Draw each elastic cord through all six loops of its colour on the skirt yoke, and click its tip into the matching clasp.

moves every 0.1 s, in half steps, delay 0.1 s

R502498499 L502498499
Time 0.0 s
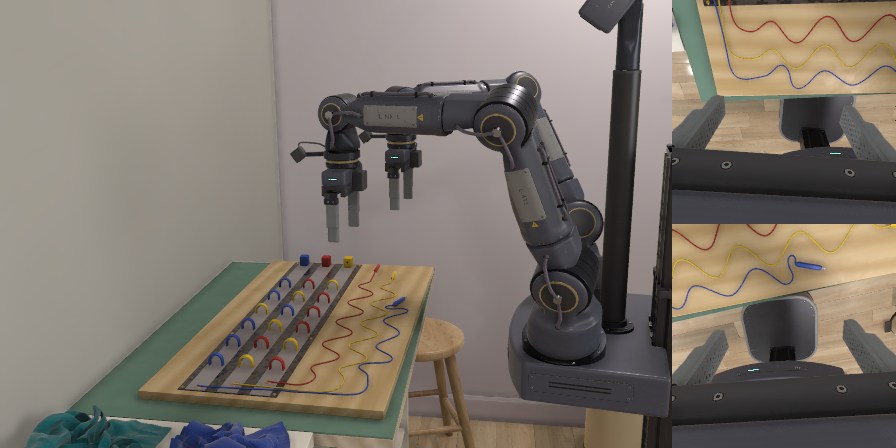C515 R536601678500600500533500594110e608543709 L502599607500600500533500594110e571540571

R502500499 L502500499
Re499490503 Le498490501
Re499480503 Le497478499
Re497472503 Le497470499
Re495470504 Le496470499
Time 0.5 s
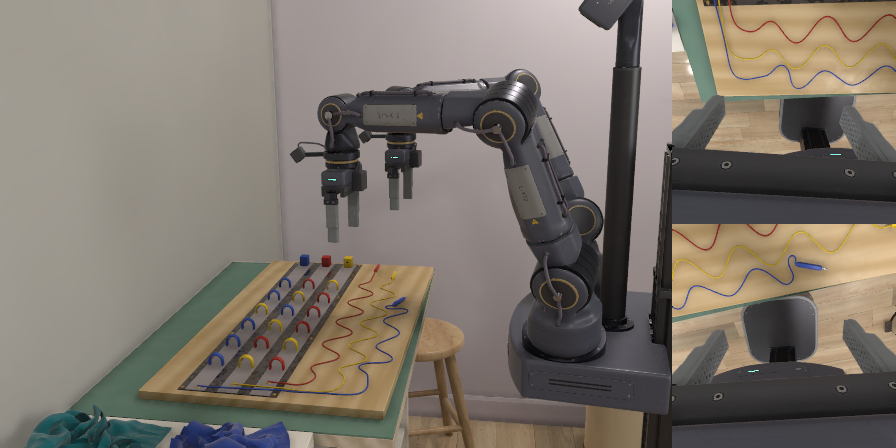C515 R535601678500600500533500594110e608541709 L502599607500600500533500594110e571538571

Re495472504 Le496470501
R503498501e497476503 L503498501e496474501
Re496484501 Le498484501
hold
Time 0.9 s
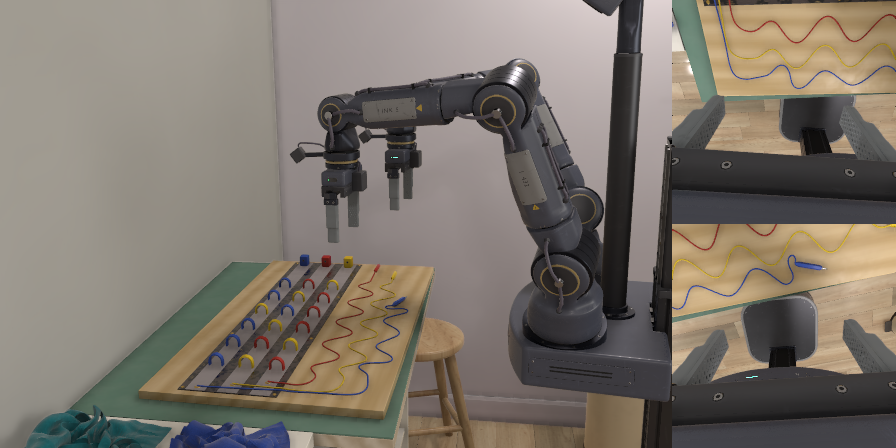C515 R535601678500600500533500594110e607535710 L501599607500600500533500594110e571532571

hold
hold
hold
B502500501
B511500505
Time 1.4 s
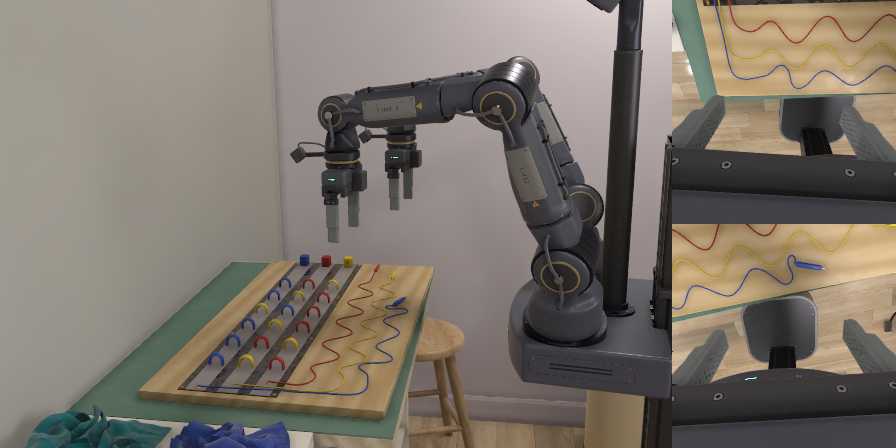C515 R535601678500600500533500594110e607535710 L502599607500600500533500594110e570531570

B525501512
B540502520
B551502525
B557502528
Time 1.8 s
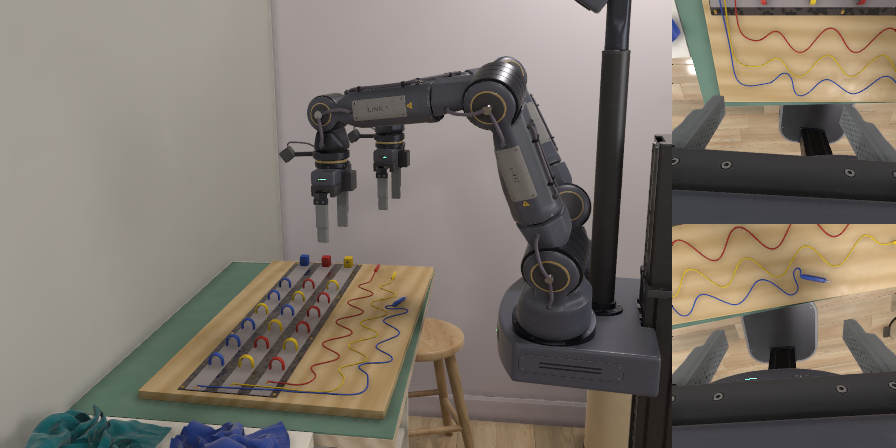C515 R526601678500600500530500595110e596535711 L494599606500600500530500595110e563531571

B557502528
B552503526
B542502520
B527501513
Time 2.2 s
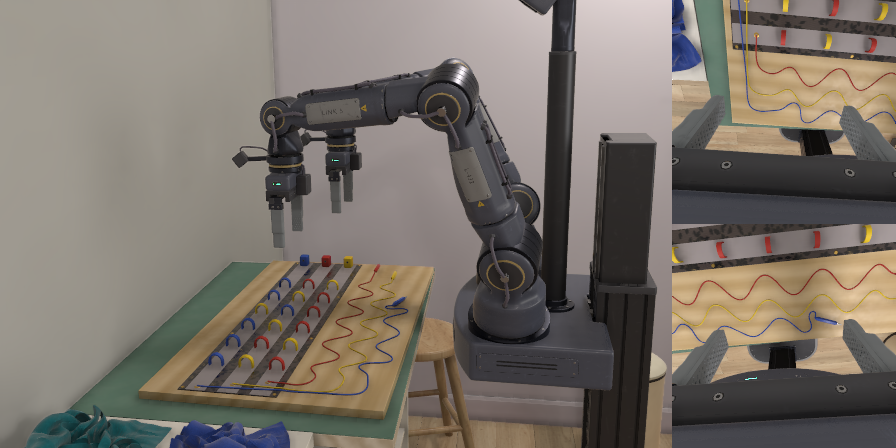C515 R501601676500600500523500597110e566535714 L475599602500600500524500597110e546531572

B512500506
hold
hold
hold
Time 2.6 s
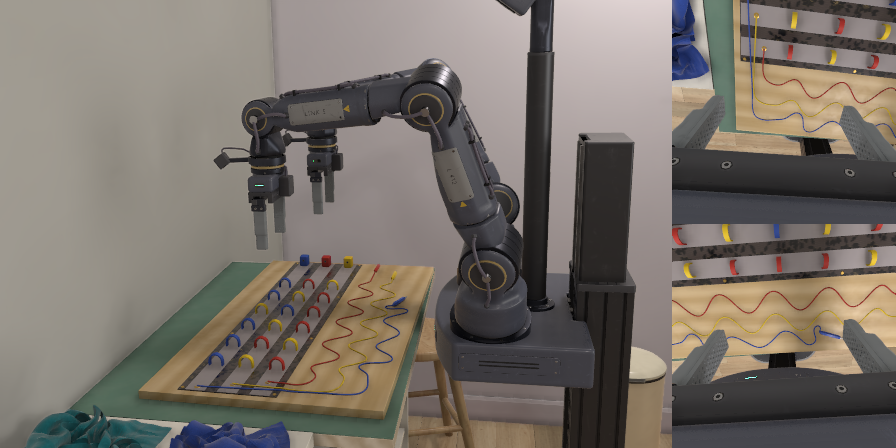C515 R491601674500600500520500598110e558534715 L467599599500600500520500598110e541531572

hold
hold
hold
hold
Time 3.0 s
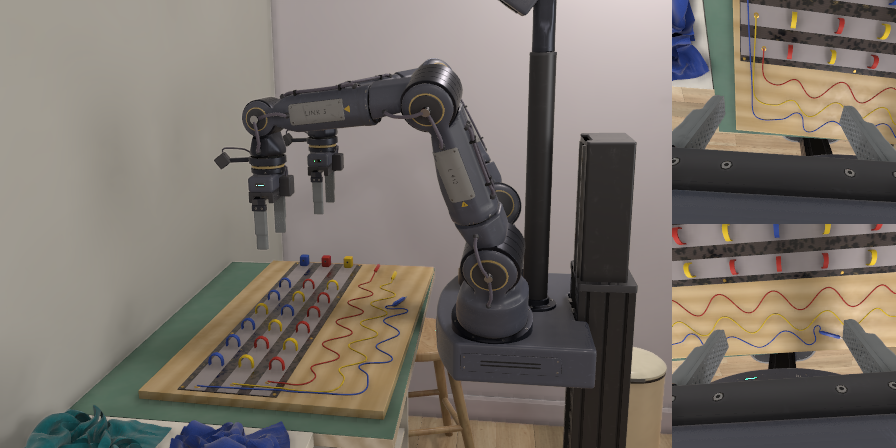C515 R491601674500600500520500598110e558535715 L467599599500600500520500598110e540531572

R508506517498492502460 L504506499502508502460
R514516538498482502460 L503516497505516503460
R523526559497474505460 L507524494508526507460
R527532568497468505460 L507528494510532508500
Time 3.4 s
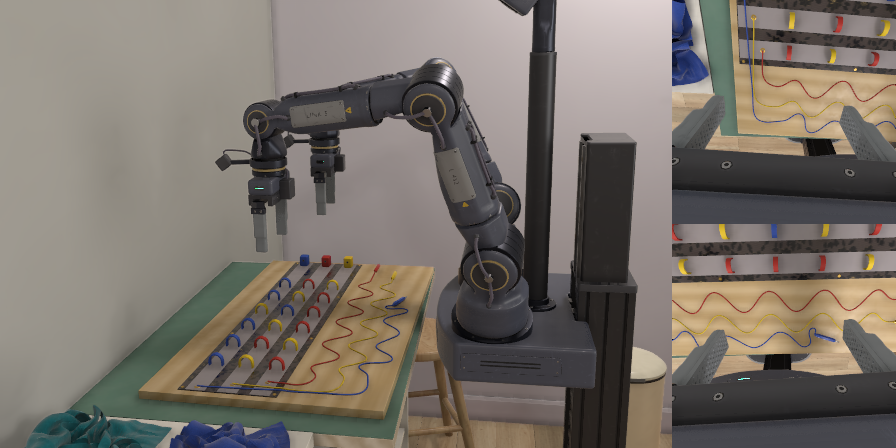C515 R492603678499600499514501599108e560534717 L467601599499600502526499597110e541531571

R531532575497464505460 L509530492510534508460
R531534577497464505460 L507532492511536506460
R531534575497464507460 L509532492511536506465
R528534574497464507500 L509534492510534508500
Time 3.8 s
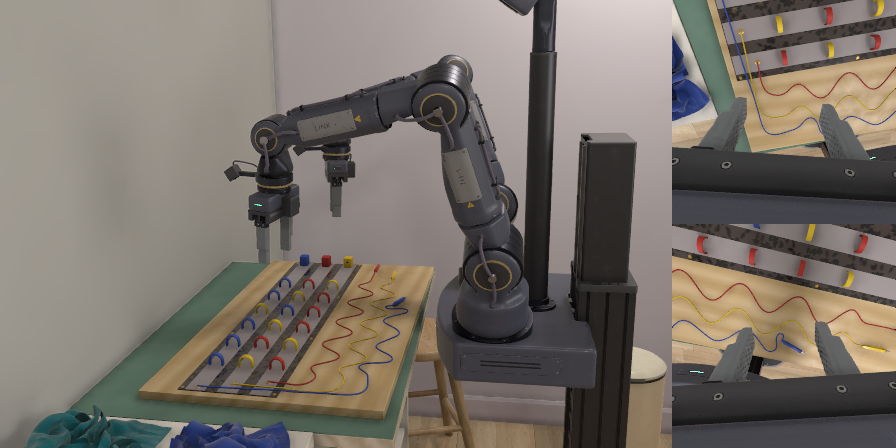C515 R498610693496600496490504599050e571533723 L468607597496599510549493587062e544531568

R529534576497464507500 L509532492510534508500
R531534577495464505500 L507532494512536508500
R531534577497462505500 L507532492512536508500
R529534576497462507500 L509532492510536508500
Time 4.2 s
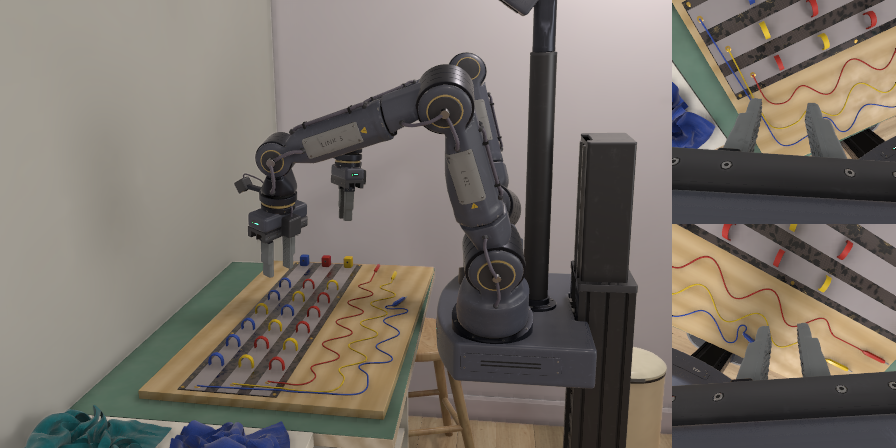C515 R503617707493599493467505594025e580532726 L470614596494598518567491574041e545532566

R531534575497462507500 L510532492510536508500
R531534575497464505500 L510532492510536506500
R530534573497464505500 L509532492510534506500
R529534576497464507500 L509532492512534508500
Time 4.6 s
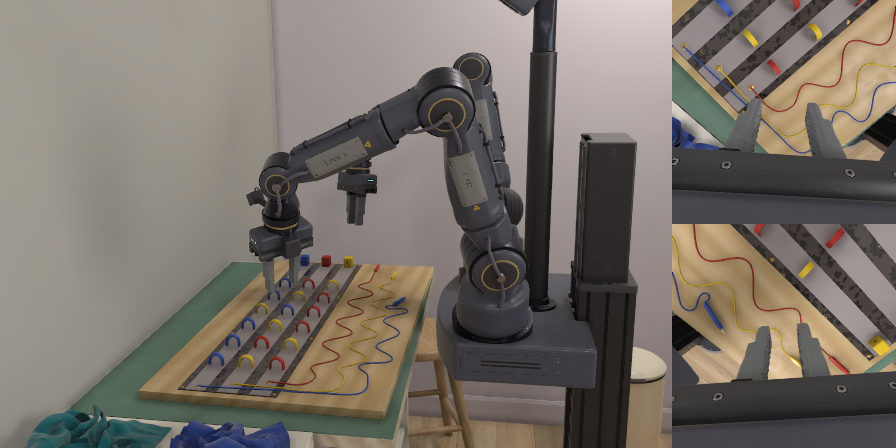C515 R510625725492599487441505580025e585533727 L471622594495596528586490550041e544533563

R531536577497462507500 L510534492512536508500
R531534575497462507500 L510532492510536508500
R530532573497464507500 L509534494510534506500
R532534575497464505500 L510536492511534506500
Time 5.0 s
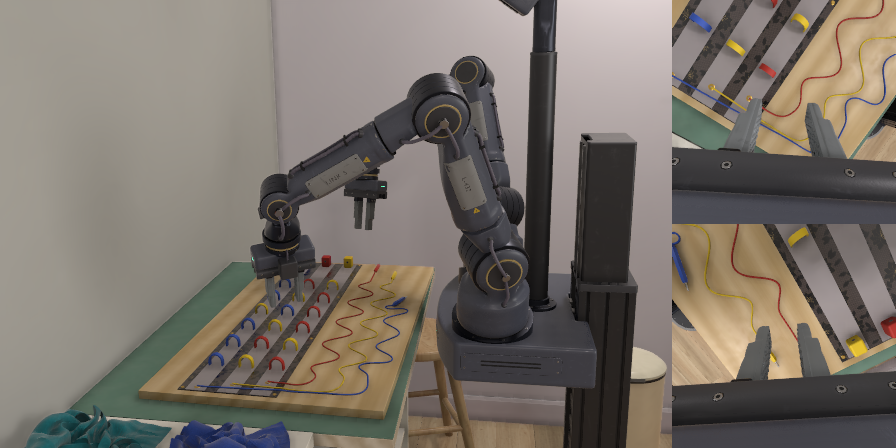C515 R515632741491598482421504562025e585535732 L473629593499593536596491526041e541535561

R531536575497462505500e497530544 L510540490512536508500
R530540573497464507500 L510544492510536508500
R530554571497466507500 L510556492510536508500
R526568564497468505500 L510566490510534506500
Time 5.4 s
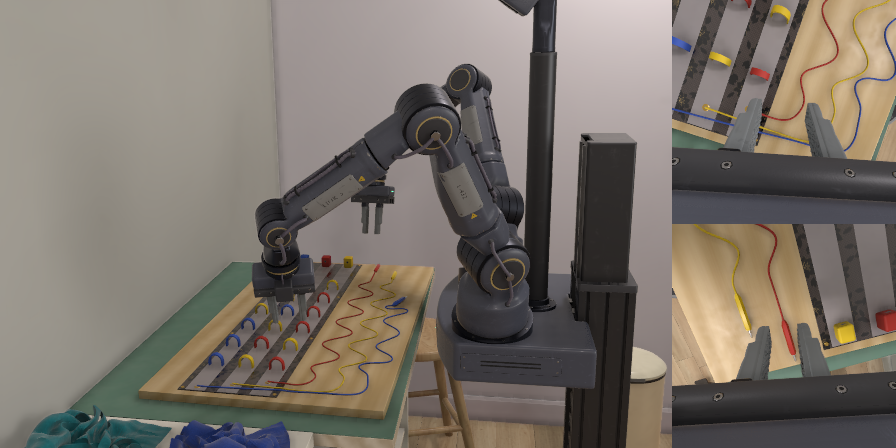C515 R521640756493597478408502539025e585540740 L474637591504590543600495500041e536539557

R518576545498476502500 L509572492510528506500
R512570526500486502500 L507570494507520505500
R506552511 L507554494503512503500
R505532503 L503534497
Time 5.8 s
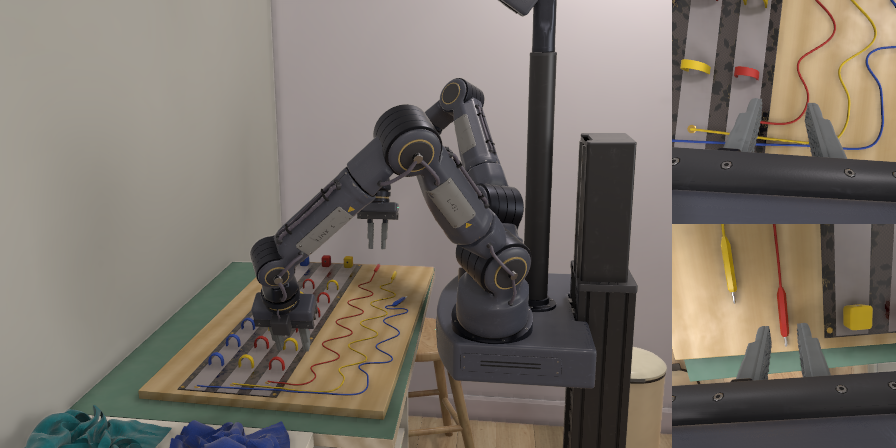C515 R525655767494597475403500522025e582550750 L476652590510587547598500480041e527547552

R504514499500500502500 L502516500
R502504500
hold
hold
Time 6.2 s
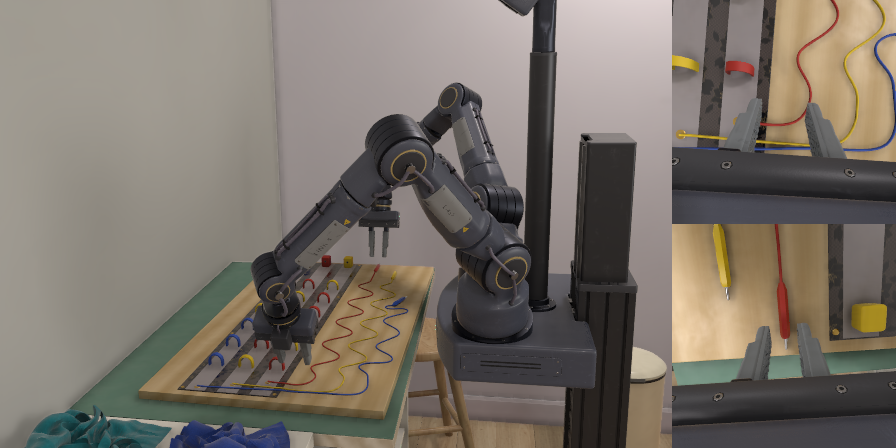C515 R526660767494597475402499522025e581552752 L476657589511588547597501477041e525550551

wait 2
R502496498 L503498497
R503496497
hold
R502498500 L502498500
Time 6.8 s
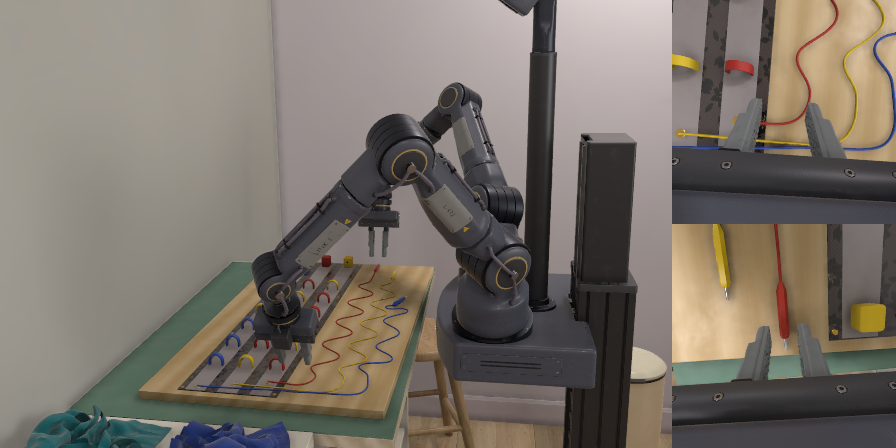C515 R526660767494597475402499522025e581552752 L476657589510588547597501477041e525550551

hold
hold
R502508500
R502520500
R502528502
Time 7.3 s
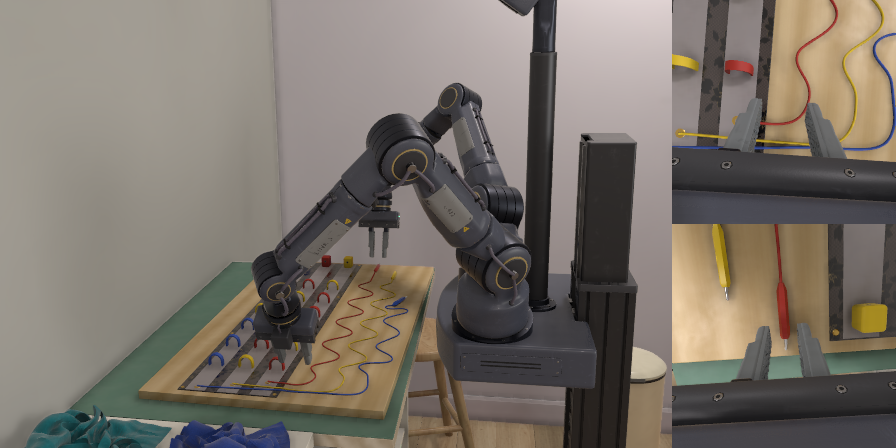C515 R526661767494597475402499522025e581552752 L476657589510588547597501477041e525550551

R500528502
R500522502
R500514500500502500500
hold
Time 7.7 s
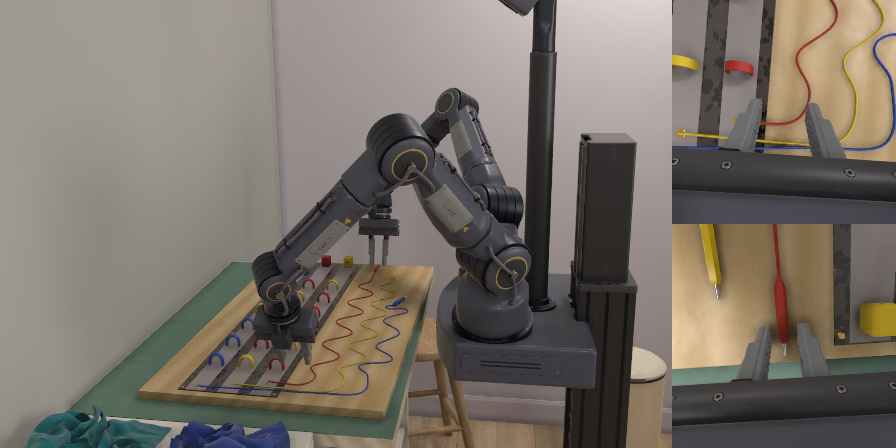C515 R526666768494597475402499522025e579555755 L476657589510588547597500477041e525550551

R502500500
hold
hold
R502498500500500500475
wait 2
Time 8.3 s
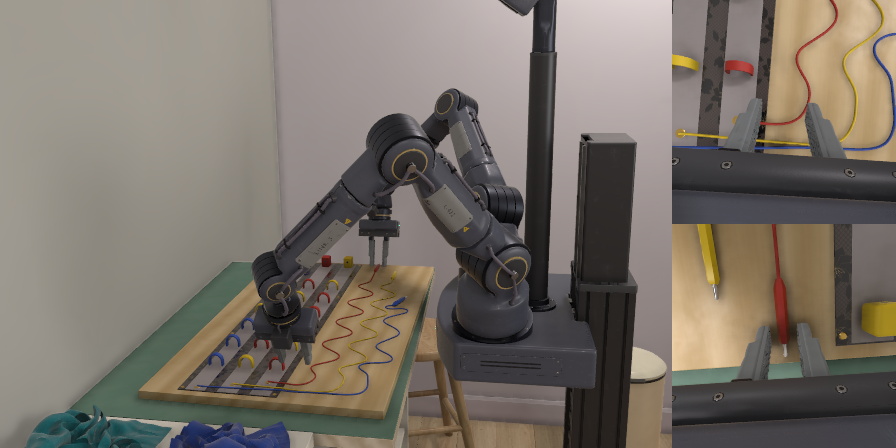C515 R526667768494597475403500523024e579556755 L476657589510588547597501477041e525550551

hold
hold
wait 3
R497476488 L502500500
R490456473 L502504498
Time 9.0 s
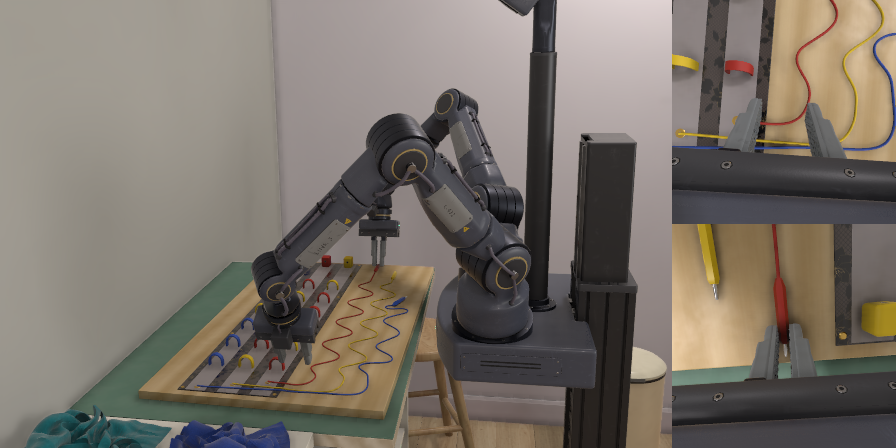C515 R526667768494597475403500523010e579556755 L476657589510588547597500477041e525550551

R474452446 L503508497
R457464423 L503510497
R450478409 L504508499
R452490400 L503506497
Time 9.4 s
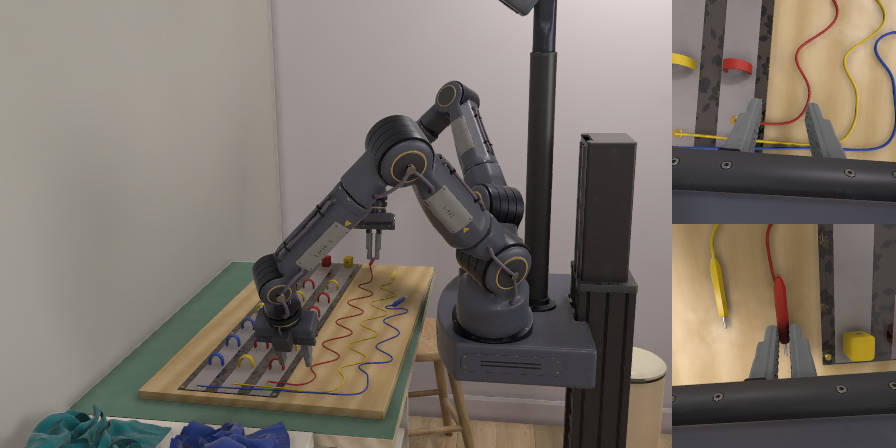C515 R522659760494597475403500523010e578550750 L477658589510588547597501477041e524550551

R460498398 L502504498
R465498393 L502502500
R471500392
R474500389
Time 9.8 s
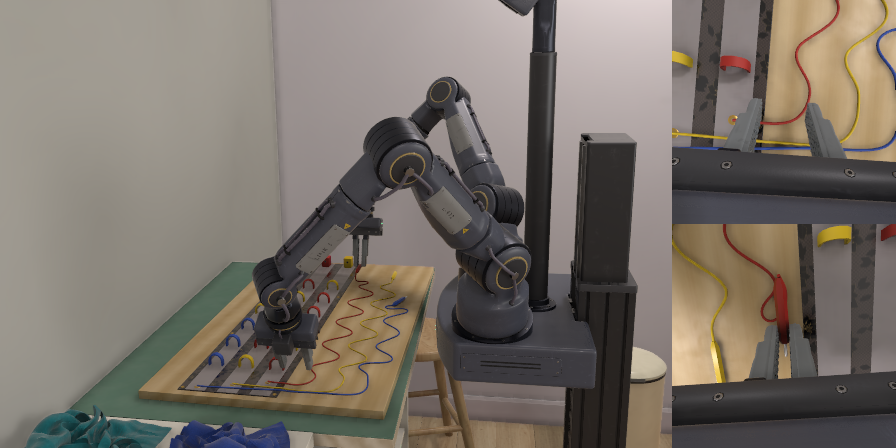C515 R511658737494597475403500523010e572547745 L477659589510588547597500477041e524551550

R477500392
R476500391
R477500392
R477500392
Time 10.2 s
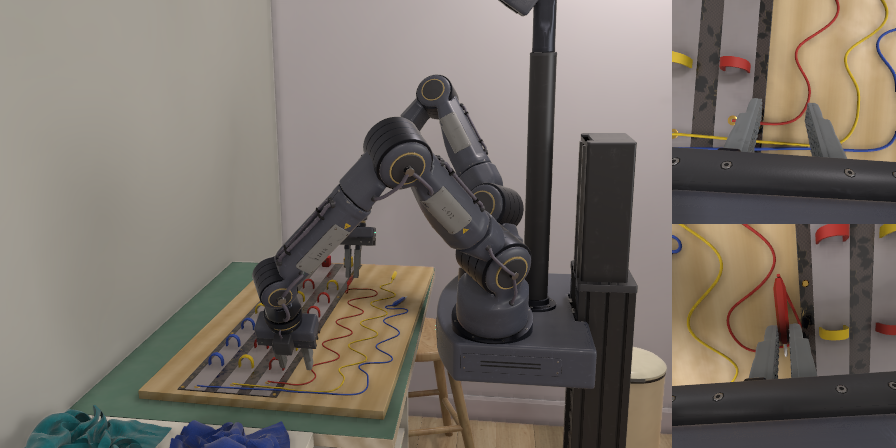C515 R506658716494597475403500523010e564546740 L477659589510588547597501477041e524551550

R477500392
R479500392
R478498390
R476498391
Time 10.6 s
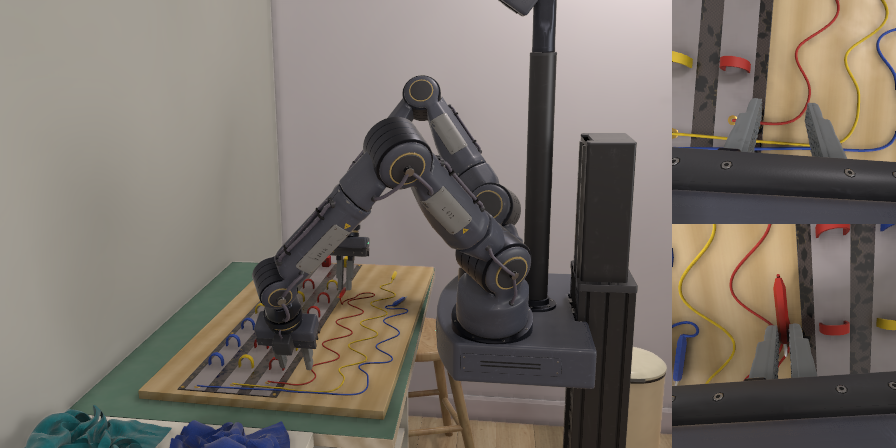C515 R500658691494597475403500523010e553546731 L477659589510588547597501477041e524551550

R476500391
R475500393
R477500392
R477500392
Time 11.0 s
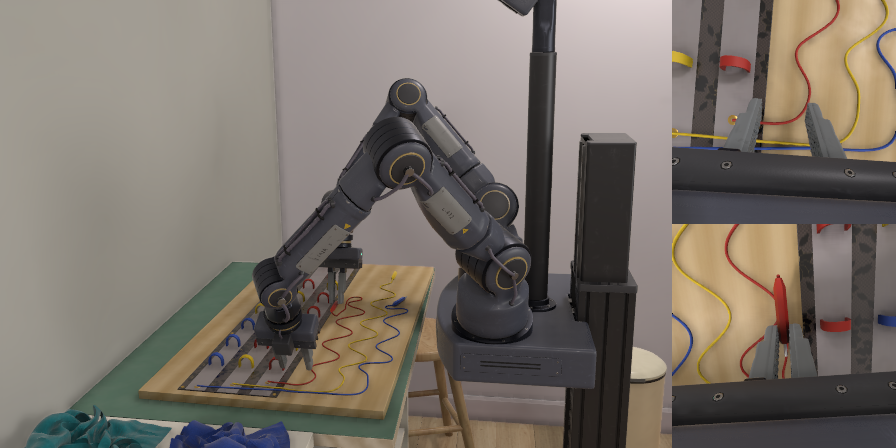C515 R495658668494597475403500523010e542547719 L477659589510588547597501477041e524551550

R476500391
R477500392
R477500394
R477498392
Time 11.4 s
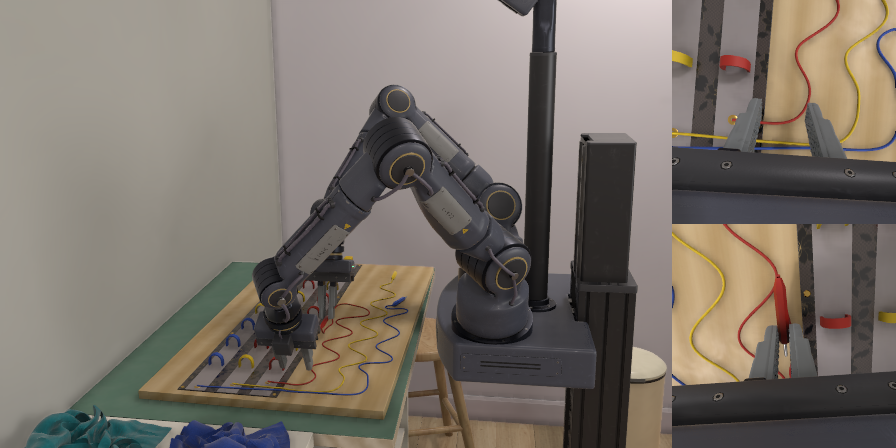C515 R490659645494597475403500523010e532549703 L477659589510588547597501477041e524551550

R477498394
R477500392
R477500394
R478500396
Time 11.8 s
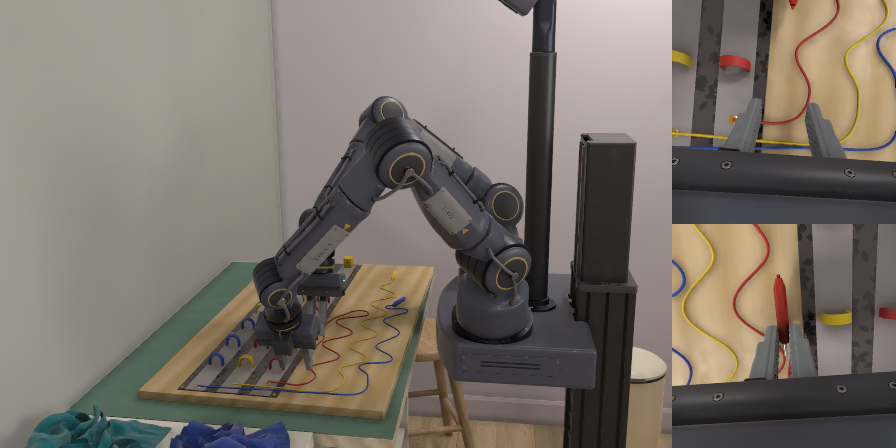C515 R485659622494597475403500523010e526555686 L477659589510588547597501477041e524551550

R480498406
R483498422
R488498445
R495500466
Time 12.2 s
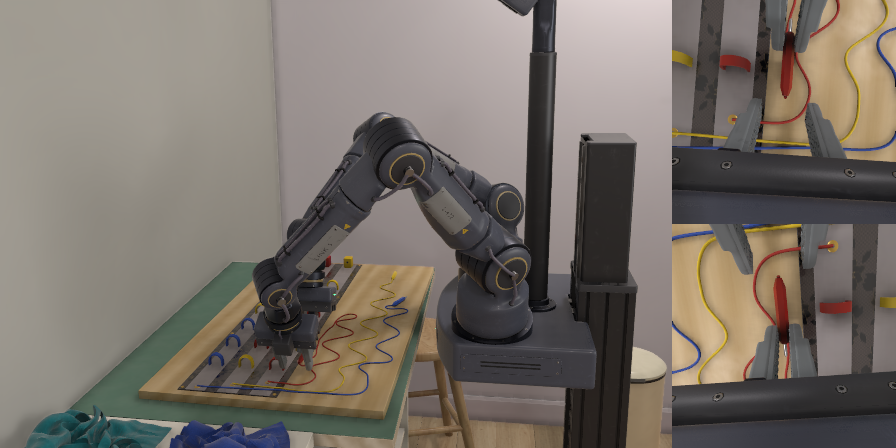C515 R480659602494597475403500523010e523562671 L477659589510588547597501477041e524551551

R499498484
hold
hold
hold
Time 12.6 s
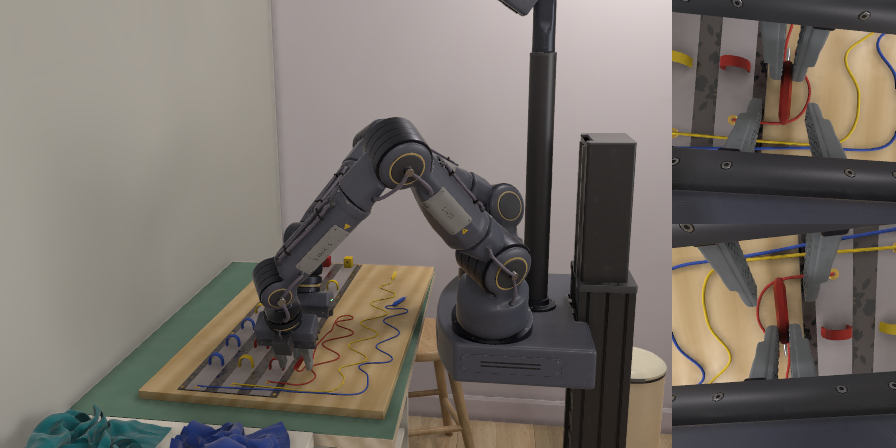C515 R479659597494597475403500523010e523564668 L477659589510588547597501477041e524551551

hold
hold
R503498503
L503498503
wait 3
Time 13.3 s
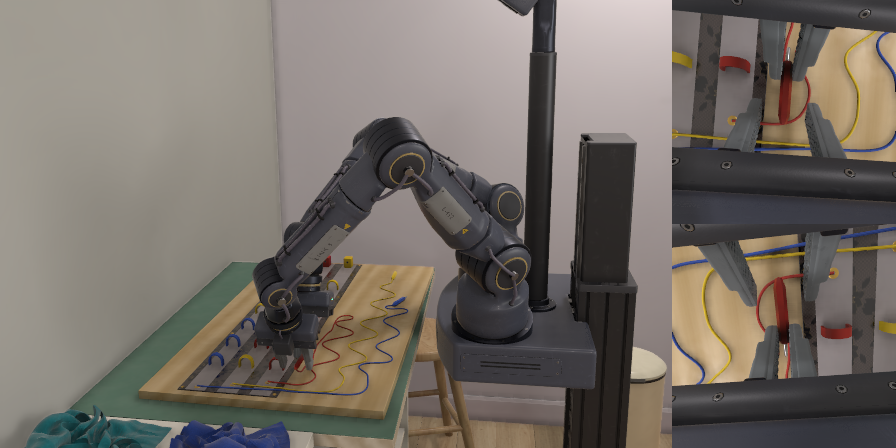C515 R479659598494597475403500523010e523564668 L477659589510588547597500477041e524551551

L502500500500500500460
L502502502
L502502502
hold
hold
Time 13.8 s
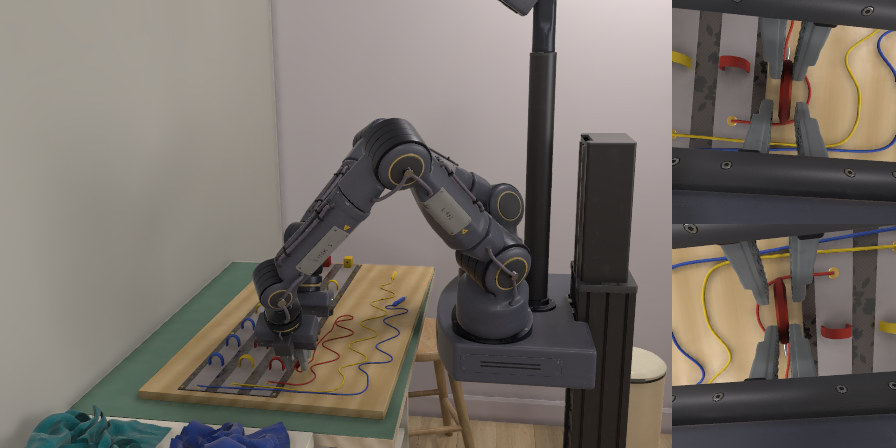C515 R479659598494597475403500523010e523564668 L477660589511588547597500477013e524551550

hold
hold
hold
R502498502500500500531
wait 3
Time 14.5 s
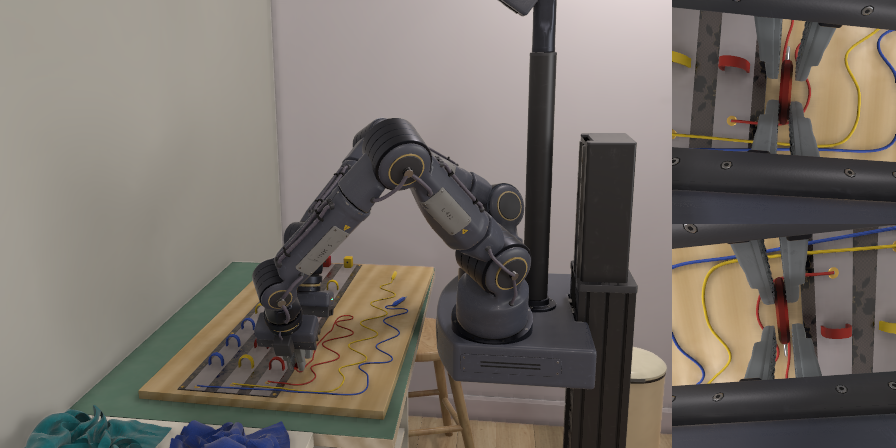C515 R479659598494597475403500523022e523564668 L477660589511588547597500477010e524551550

hold
hold
R501492506 L498500492
R499480513 L489502478
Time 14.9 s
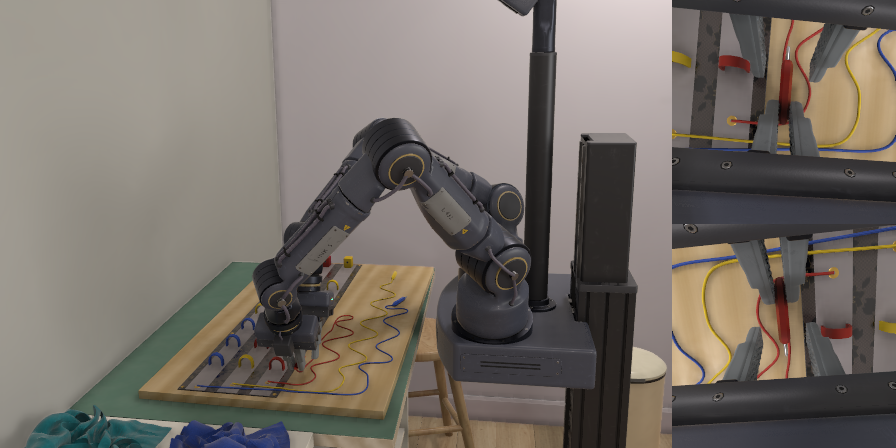C515 R479659598494597475403500523041e523564668 L477660589511588547597500477010e524551550

R491474522496500501500 L471506467
R477478534490500502500 L450510468
R464488542488500503500 L440512480
R459498546488500503500 L445512500
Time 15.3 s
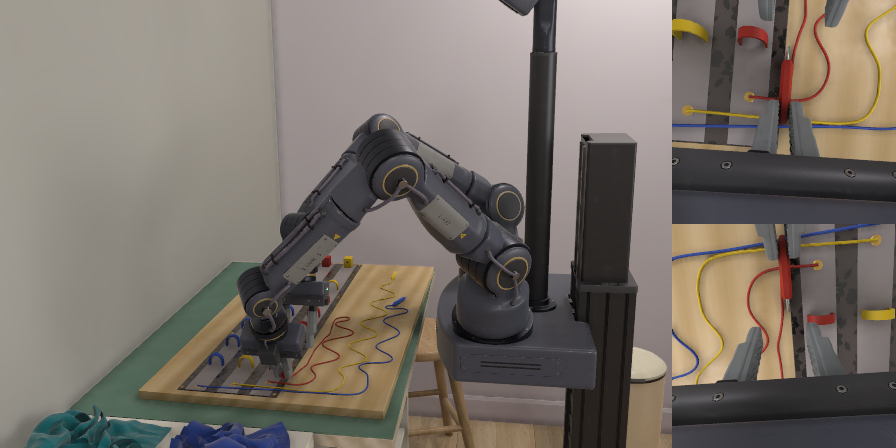C515 R475655603493595471403500523041e523562673 L469662583511587547597500477010e521555549

R463500539489498504500 L462510514
R472500531491500504500 L482508522
R483506518494500501500 L498506527
R495514503 L507502533
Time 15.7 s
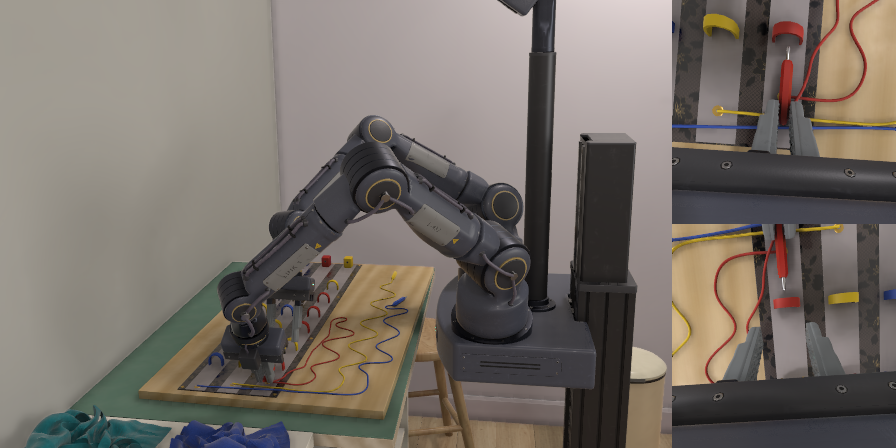C515 R468656610491593464403500523041e520564683 L462664585511588547597500477010e515560550

R498526492 L511500541
R499536486 L513498552
R499534488 L513498552
R500524492 L511498541
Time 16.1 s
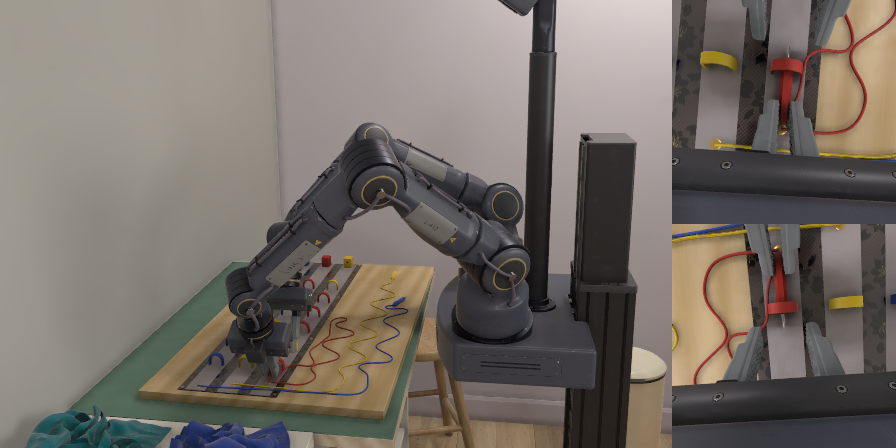C515 R467662608492593464403500522041e518568682 L464665594511588547597500477010e514559553

R499512496 L507498523
R502506498 L504498511
L503498503
hold
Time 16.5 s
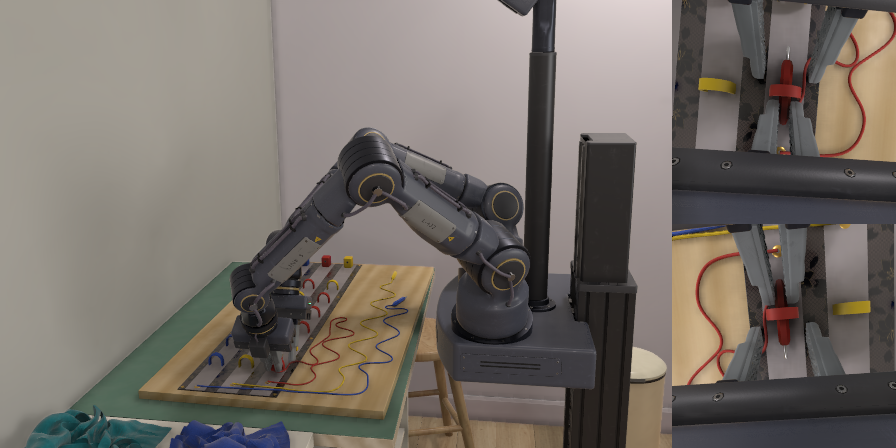C515 R467665607492593464403500522041e517571680 L465665599511588547597500477010e513559555

hold
R502498502500500500460
R502500502
hold
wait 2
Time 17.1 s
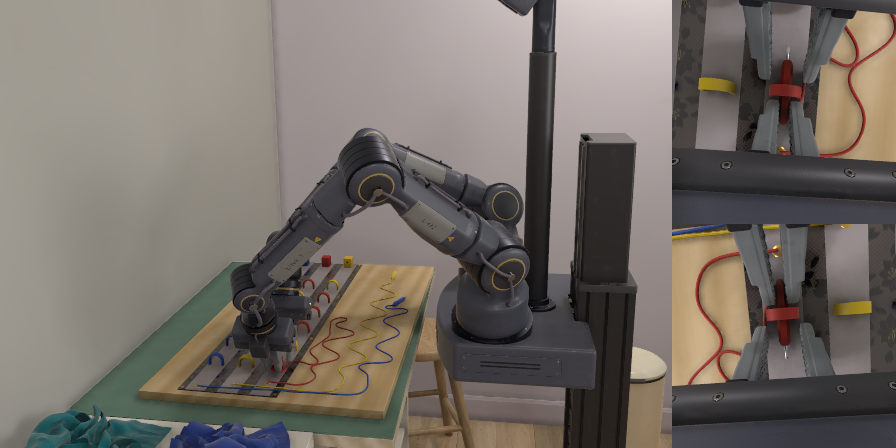C515 R467665607492593464403500522023e517571680 L465665599511588547597500477010e513559555

hold
L502498502
hold
hold
L502498502500500500531
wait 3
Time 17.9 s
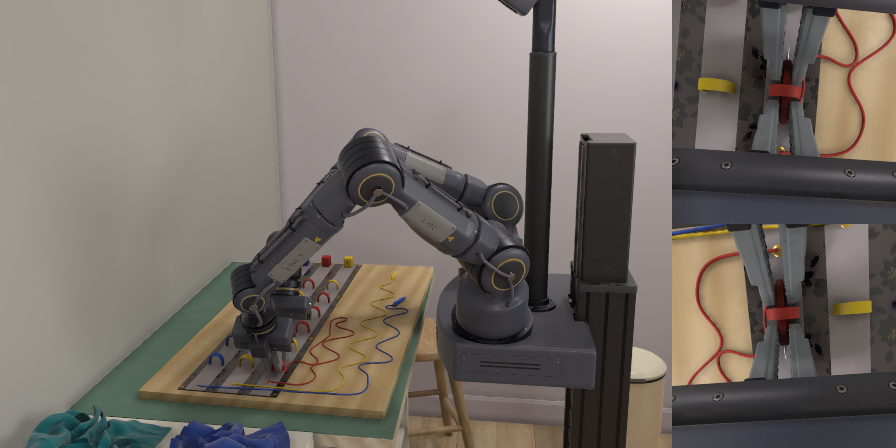C515 R467665607492593464403500522010e517571680 L465665599511587547597500477010e513559555

hold
hold
R506498517 L506496517494500501500
R512498547 L512494545486500503500
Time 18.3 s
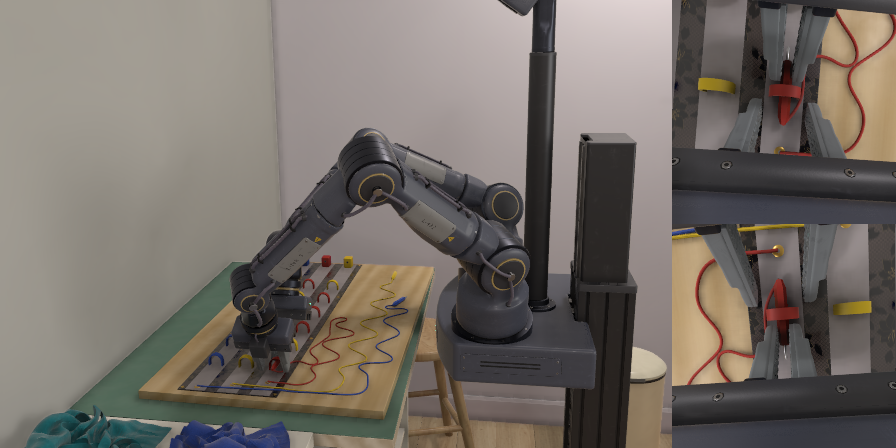C515 R467665607492593464403500522010e517571680 L465665599511587547597500477041e513559555

R515498560 L515494560482500504500
R513498552 L513500550485500505500
R511498532 L509504531
R505498513 L507502513496500501500
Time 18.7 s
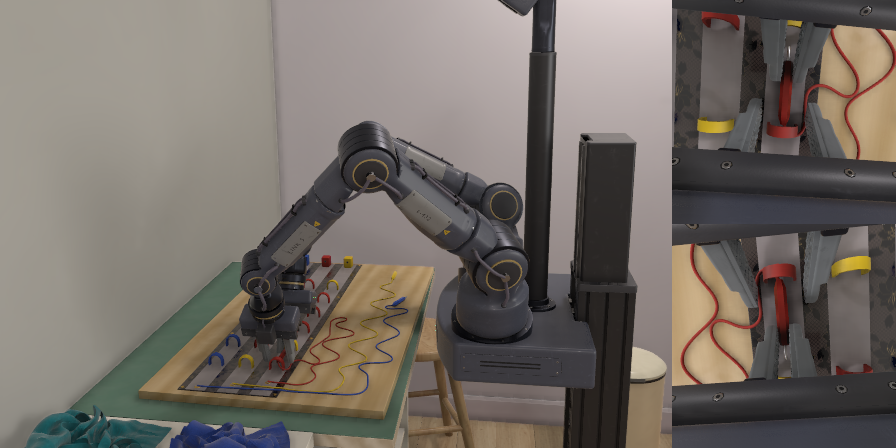C515 R469665617491593463403500522010e518567687 L467664608508592538597500477041e512554563

hold
hold
hold
R495494503 L492494502500500500460
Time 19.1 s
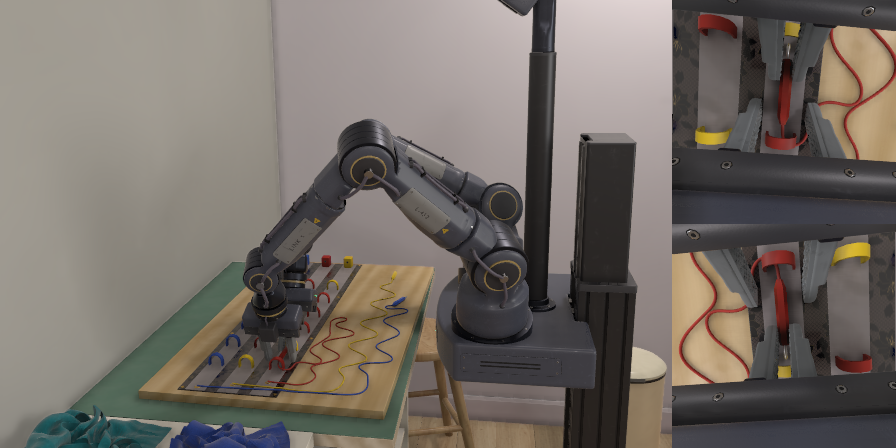C515 R469665618492593464403500522010e518567689 L468665610508593536597500477041e512554565

R485488505 L483488506
R469484509 L470484511
R457486511 L457484511
R448492513 L448492513
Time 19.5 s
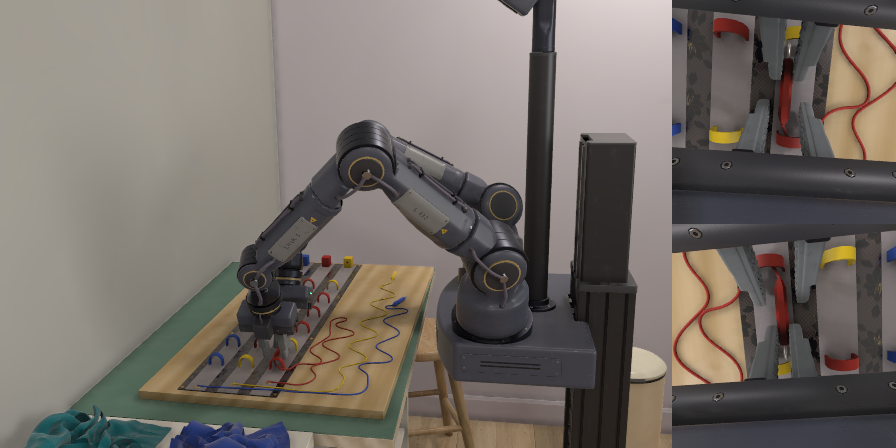C515 R467663619492593464403500522010e517568689 L465663610508593536597500477027e511554566

R448500515 L448500513
R459508511 L459508511
R475510507 L473510508
R489508504 L489508504
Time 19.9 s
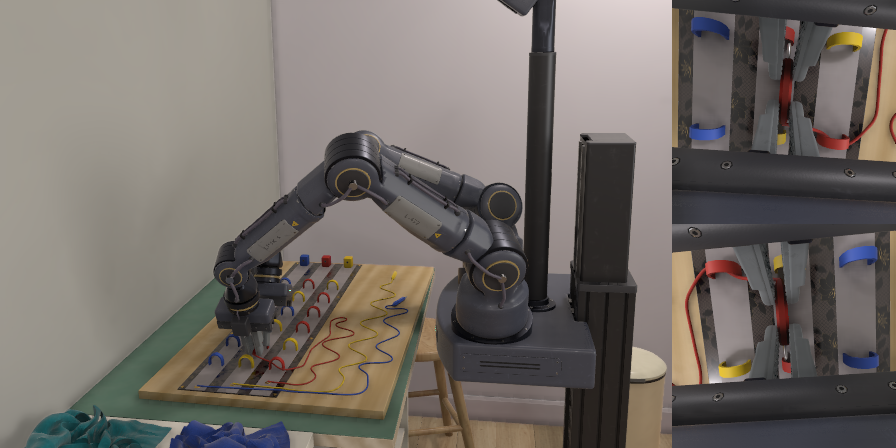C515 R455663622492593464403500522010e514574689 L453663613509593536597500477010e506560569

hold
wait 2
R502498502500500500531
hold
hold
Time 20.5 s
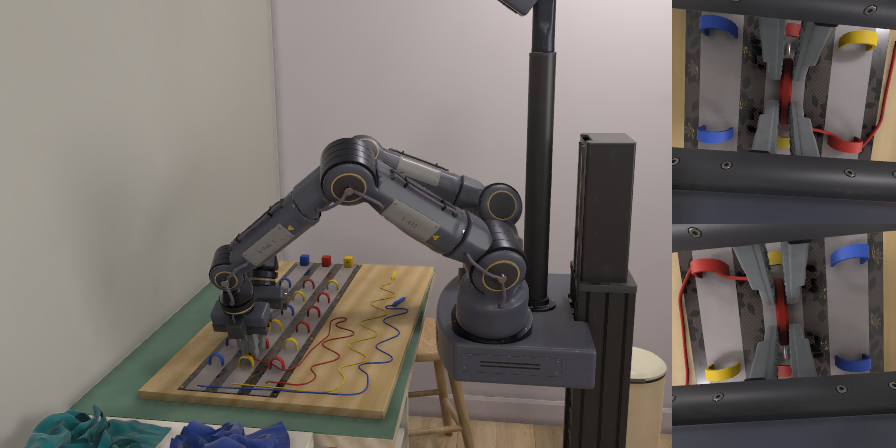C515 R454664622492593464403500522010e514576688 L452664613508593536597500477010e505561569

hold
hold
hold
hold
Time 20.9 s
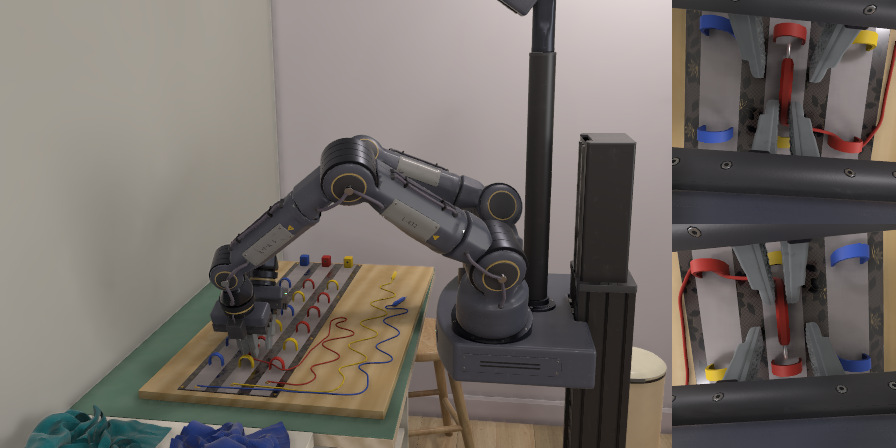C515 R454664622492593464403500522041e514576688 L452664613508593536597500477010e505561569

hold
R506496519 L506498519
R513494550 L513500550
R516496566 L517502568
R515500558 L515502558
